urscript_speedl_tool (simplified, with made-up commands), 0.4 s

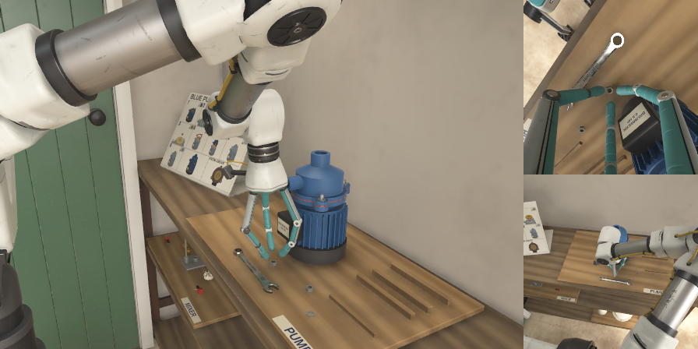R 26 416 759, 10 99 5, 78 -11 62, 22, tips 0 -18 199, 15 9 199, -15 9 199. Camera 460, 0 31 95, 100 -1 0

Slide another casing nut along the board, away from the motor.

speedl(in_tool([-0.001, -0.006, 0.038, 0.01, 0.00, 0.01]), a=5)
rq_move(222)
set_thumb([0.000, 0.000, 0.000])
set_index([0.000, 0.000, 0.000])
set_middle([0.000, 0.000, 0.000])
